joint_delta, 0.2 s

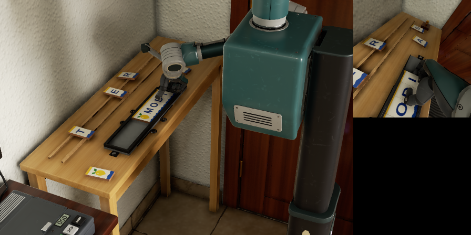R joints 15 57 -36 98 25 -80 131, 487 -397 10, 31 17 -94, -3 -98 -19, 26, tips 17 18 107, 17 75 108, 6 44 64, -10 42 57, -22 42 52. Torso joints 784. Base. Camera -217 1095 1082, 33 -75 -58, -92 -39 -2

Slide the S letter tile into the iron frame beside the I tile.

R502514510514514489494502t499499500i499502500m500500506r500500502l501499502 B500500500
